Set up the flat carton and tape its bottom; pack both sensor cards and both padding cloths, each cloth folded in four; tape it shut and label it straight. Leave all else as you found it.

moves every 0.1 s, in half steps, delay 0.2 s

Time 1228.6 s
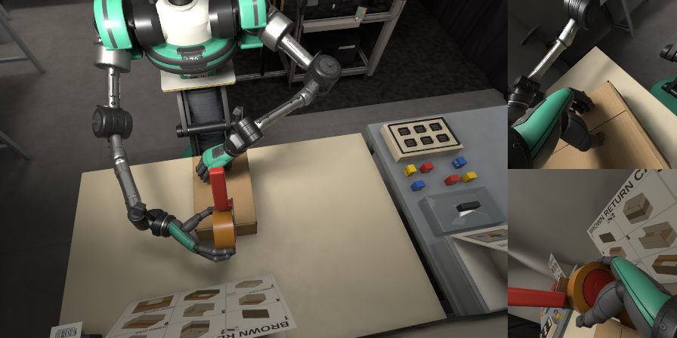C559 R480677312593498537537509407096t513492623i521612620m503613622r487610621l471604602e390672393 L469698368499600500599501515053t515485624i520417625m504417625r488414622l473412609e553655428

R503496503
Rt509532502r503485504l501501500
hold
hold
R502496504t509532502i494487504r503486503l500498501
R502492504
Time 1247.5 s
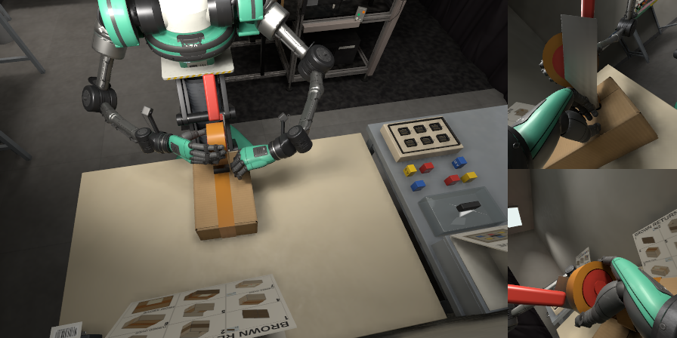C559 R472670378593510535536462415096t515492623i521612620m504612623r488609621l472605602e359692438 L490697368465594495593535512012t515466624i521439625m504439626r488439622l472437609e552662449

R498506517497500500500
R497506519497498500500
R497506519497498500500 Lt499513502
R497506519
R497506519498500499500
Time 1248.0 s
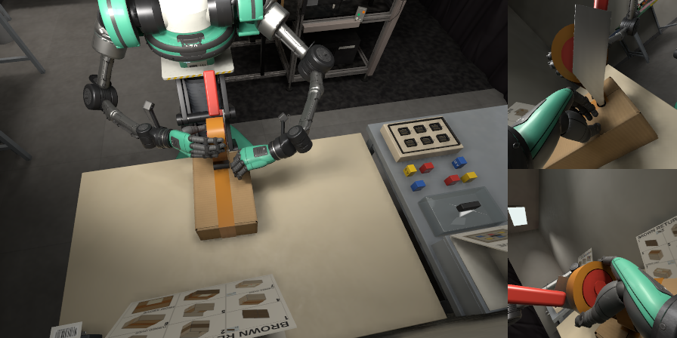C559 R471670383593512534536456417096t515492623i521612620m504613623r488609621l472605602e358694442 L490697368465594495593535512012t515466624i521439625m504439626r488439622l472437609e552662449

R497506519497500500500
R500506518497500500500
R500506518499500502500
R497508519500500500500
R497508519497498500500
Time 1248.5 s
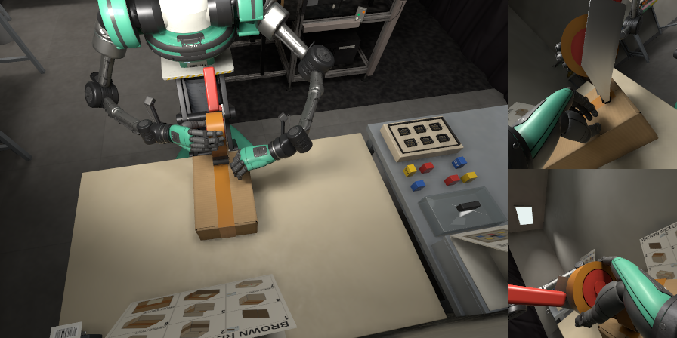C559 R470671389593513533535451420096t515492623i521612620m504613623r488609621l472605602e357695447 L490697368465594495593535512012t515466624i521439625m504439626r488439622l472437609e552662449

R497508519497498500500
R500506516500500500500
R500506516500500500500
R499506510
R500506506
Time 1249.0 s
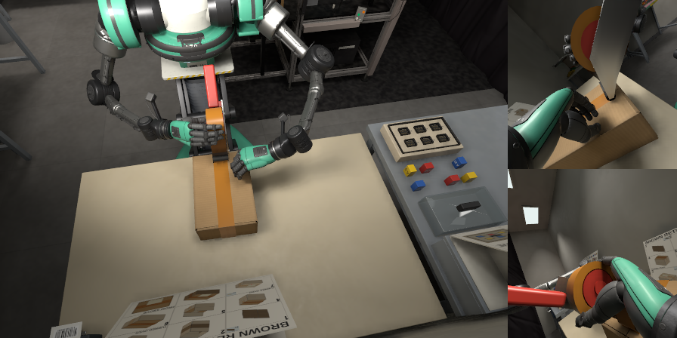C559 R470672394593514533535447423096t514492623i521612620m504613623r488609621l472605602e356697451 L490697368465594495593535512012t515466624i521439625m504439626r488439622l472437609e552662449

Lt499513501
Rt503532501m499480502
hold
hold
R500504500504500501500e490492496
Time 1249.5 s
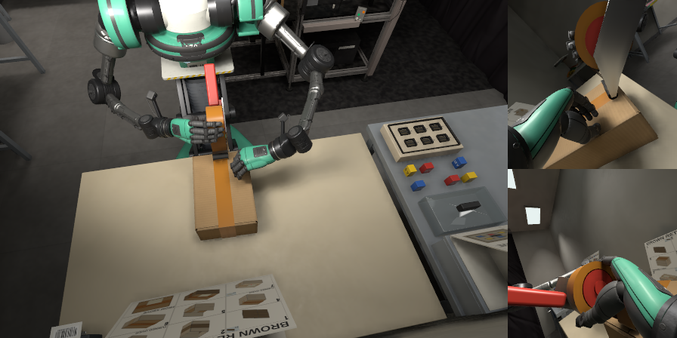C559 R469672396594514532535446424096t514492623i521612620m504613623r488609621l472605602e356697453 L490697368465594495593535512013t515467623i521439625m504439626r488439622l472437609e552662449

R500504503 Lt499512503
R500504506
R499504507504498501500
R498506509 L500518500
R499506507502500501500 Lt500511503
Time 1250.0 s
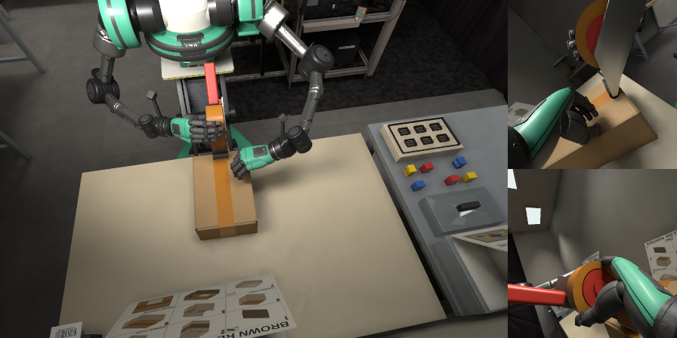C559 R469672397594514532534445424096t515493624i521612620m504613623r488609621l472605602e355697453 L490697368465594495593535512013t515467623i521439625m504439626r488439622l472437609e552662449

R499506507
R499504507
R498504506 L499520502
R498504506504500501500
R499506507 L499518502
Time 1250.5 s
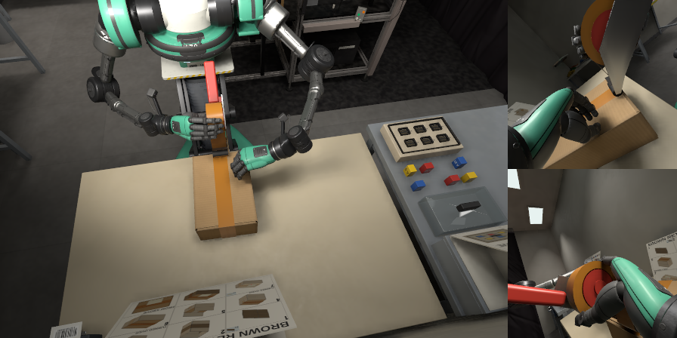C559 R469672400594515532535444425096t516493624i521612620m504613623r488609621l472605602e355697456 L490697368465594495593535512012t515466624i521439625m504439626r488439622l472437609e552662449

R499506507502500501500
R499506507
R499506504
R500502503t496531501i498488504r503488503
R499504502
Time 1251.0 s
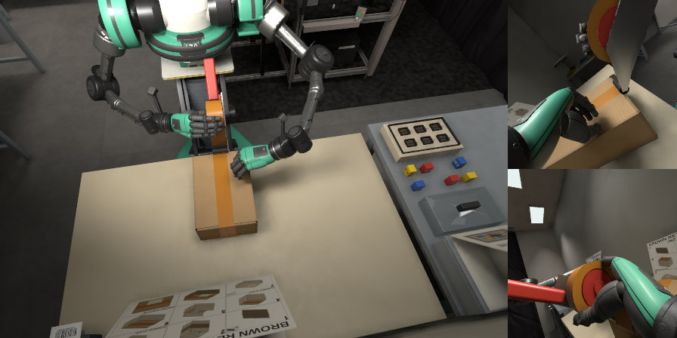C559 R469673402593515532535444425096t519493624i520612619m503612623r487608621l472605602e354697458 L490697368465594495593535512012t515466624i521439625m504439626r488439622l472437609e552662449

R498508499 Lt499511502
R500508494t494531501m502481502
R501508493
R502506491t492532501i500488504r504489502
R502506491
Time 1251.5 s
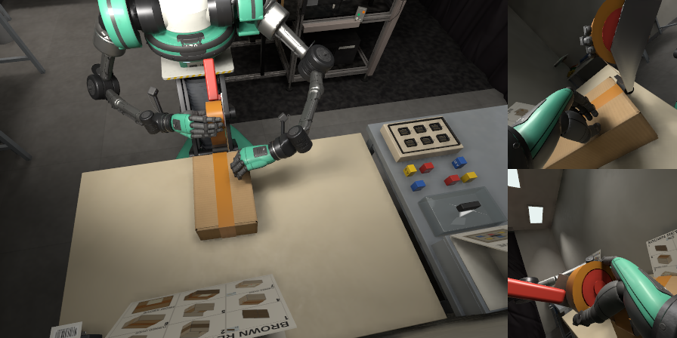C559 R468675403593515532535445424096t519492624i519612619m503612623r486608622l472605602e354697459 L490697368465594495593535512012t515466624i521439625m504439626r488439622l472437609e552662449

Rt490532501
hold
hold
R498502493t489532500i500488504r505489502
R498506493
R498508490t488533500i501488504m502481502
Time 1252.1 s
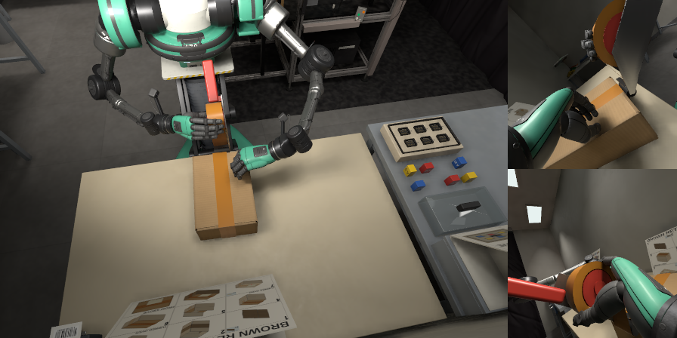C559 R469676403593515533535446424096t519492623i519612620m503612623r486608622l472605602e354698460 L490697368465594495593535512012t515466624i521439625m504439626r488439622l472437609e552662449

R499510492
R499512492
R499512492t487533500m502481502
R498512493
R498512493
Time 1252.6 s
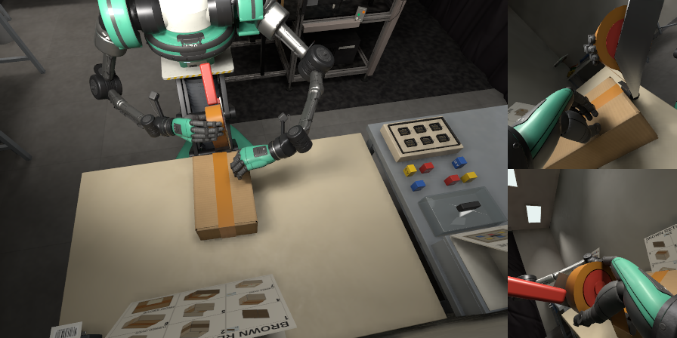C559 R468679402593514533535446423096t518492623i520612620m503612623r487608622l472605602e355698461 L490697368465594495593535512012t515466624i521439625m504439626r488439622l472437609e552662449

R499512492
R499512492
R499512492t487533500i501488504m502481502
R499512492
R499512492
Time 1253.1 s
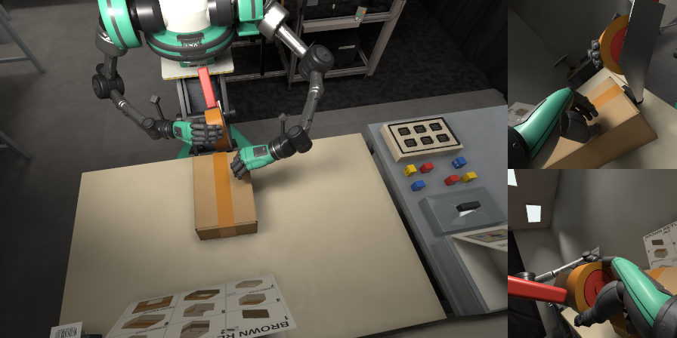C559 R468683402593514533535446423096t516492623i520612620m504612623r487608622l472605602e357699463 L490697368465594495593535512012t515466624i521439625m504439626r488439622l472437609e552662449

R498512493
R498512493
R499512492
R501510493
R501508493
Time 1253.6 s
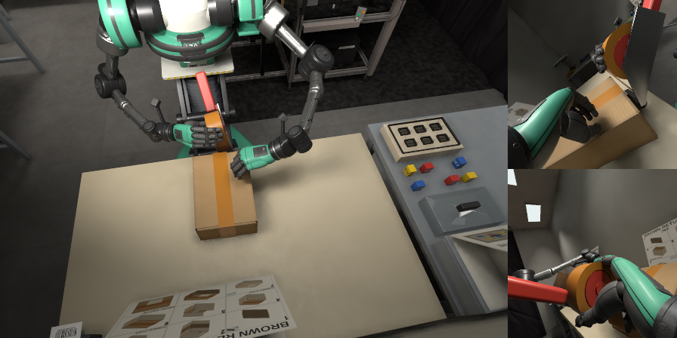C559 R467686402593514533535446423096t514492623i521612620m504612623r487608622l472605602e358700465 L490697368465594495593535512012t515466624i521439625m504439626r488439622l472437609e552662449

R500506494
R498504493
hold
R501500493
hold
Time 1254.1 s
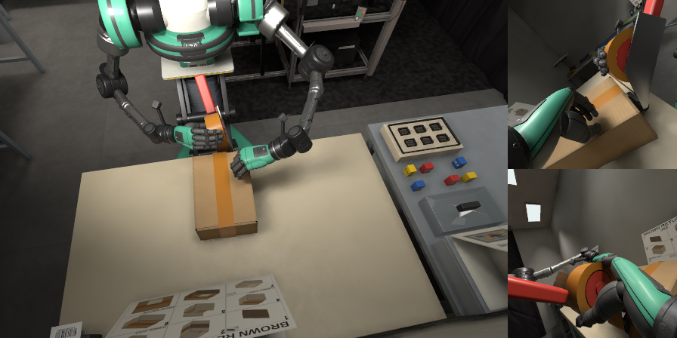C559 R467688402593514533535446424096t514492623i521612620m504612623r487608622l472605602e359701466 L490697368465594495593535512012t515466624i521439625m504439626r488439622l472437609e552662449

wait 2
R501496490497502500500t491532500
R502496489500504500500
R502496489500506500500
R502496489502506501500
R503496487502506501500e495498493
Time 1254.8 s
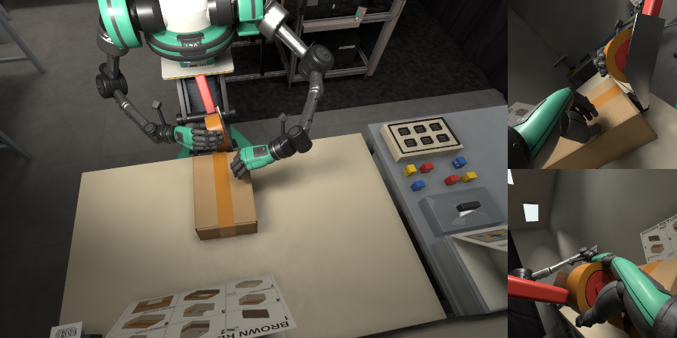C559 R468688401594514532534448422096t514492623i521612620m504612623r487608622l472605602e359701465 L490697368465594495593535512012t515466624i521439625m504439626r488439622l472437609e552662449

R503494487501506498500e497498492
R503494487501504498500e500500494 Lt500512503
R502494489502504501500
R503494487502506501500t492532500m501481502 Lt500512502
R503494487500506500500
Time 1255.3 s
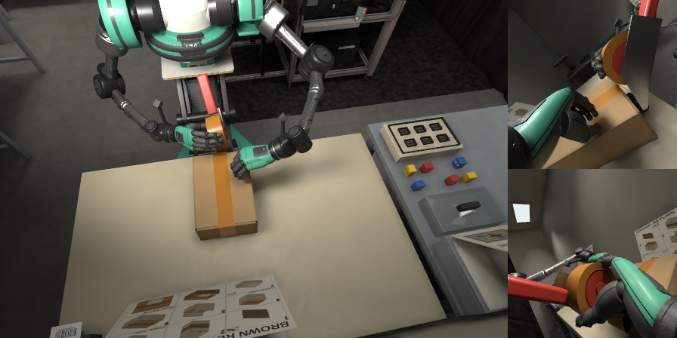C559 R468688400595513529532453418096t514492623i521612620m504612623r487608622l472605602e357700464 L490697368465594495593535512012t515466624i521439625m504439626r488439622l472437609e552662449

R503496487500504500500
R503496487502504501500
R502494486502504501500
R502494486502504501500
R500496484503504500500
